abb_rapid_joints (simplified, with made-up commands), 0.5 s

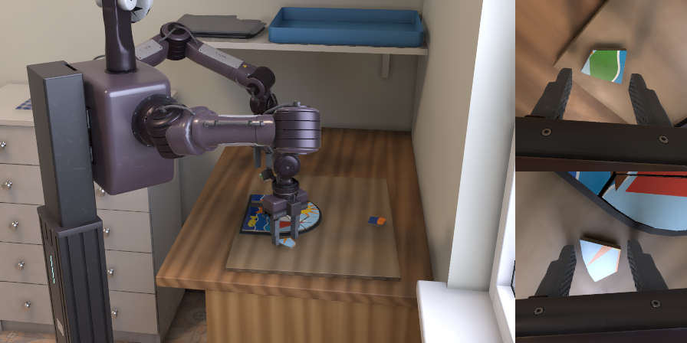R joints 113 61 -128 127 -69 -3 -121, 362 -254 31, 0 0 -100, 100 5 0, 51. L joints 105 21 -120 84 -67 17 -29, 540 120 51, 0 0 -100, -3 -100 0, 56. Torso joints 669. Base. Camera -543 -1526 883, 50 77 -39, 84 -54 0
T_ROB_R: MoveAbsJ [112.9,61.3,-128.5,127.4,-69.1,-2.7,-121.1], v10, fine, tool0;
T_ROB_R: g_MoveTo 50.8;
T_ROB_L: MoveAbsJ [105.3,21.2,-120.4,83.6,-66.9,16.7,-29.5], v10, fine, tool0;
T_ROB_L: g_MoveTo 56.2;
Set_torso [668.5];
Set_base [0.0,0.0,0.0];

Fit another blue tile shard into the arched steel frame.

T_ROB_R: MoveAbsJ [114.0,61.8,-127.8,128.1,-70.4,-1.4,-120.7], v20, fine, tool0;
T_ROB_R: g_MoveTo 25.8;
Set_base [-0.1,0.1,0.0];
